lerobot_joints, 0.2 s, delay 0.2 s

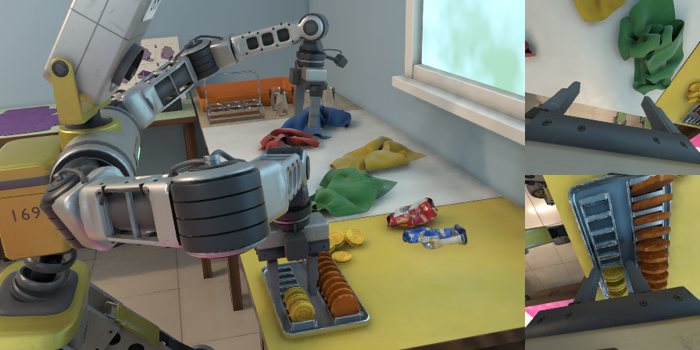R joints 116 55 -117 129 -82 77 -21, 338 -200 33, 0 -1 -100, 100 2 0, 48. L joints 115 44 -102 70 109 -109 29, 490 309 181, -14 0 -99, 4 -100 0, 110. Torso joints 238. Base. Camera 194 -941 514, 13 93 -35, 98 -17 -7
{"right_j1.pos": 115.6, "right_j2.pos": 55.0, "right_j3.pos": -116.6, "right_j4.pos": 129.0, "right_j5.pos": -82.1, "right_j6.pos": 77.4, "right_j7.pos": -21.3, "right_grip.pos": 44, "left_j1.pos": 114.9, "left_j2.pos": 44.0, "left_j3.pos": -101.5, "left_j4.pos": 70.2, "left_j5.pos": 108.7, "left_j6.pos": -108.8, "left_j7.pos": 29.1, "left_grip.pos": 100, "t1.pos": 237.7, "forward.pos": 0.0, "left.pos": 0.0, "turn_left.pos": 0.0}

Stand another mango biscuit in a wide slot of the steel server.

{"right_j1.pos": 116.5, "right_j2.pos": 54.8, "right_j3.pos": -115.5, "right_j4.pos": 128.8, "right_j5.pos": -80.5, "right_j6.pos": 78.5, "right_j7.pos": -21.3, "right_grip.pos": 44, "left_j1.pos": 114.9, "left_j2.pos": 44.1, "left_j3.pos": -101.5, "left_j4.pos": 70.2, "left_j5.pos": 108.7, "left_j6.pos": -108.8, "left_j7.pos": 29.1, "left_grip.pos": 100, "t1.pos": 237.8, "forward.pos": 0.0, "left.pos": 0.0, "turn_left.pos": 0.0}
